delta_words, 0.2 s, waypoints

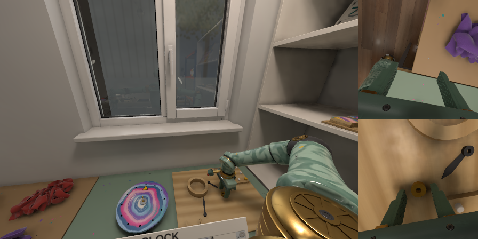R 246 603 481, 1 100 1, -18 -1 98, 43. L -586 395 16, 0 100 -1, -17 1 99, 70. Base. Camera 638, 0 35 94, 100 0 0

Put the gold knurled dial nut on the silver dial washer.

R right 1 down 11 tipaway 0 L right 0 B500500500
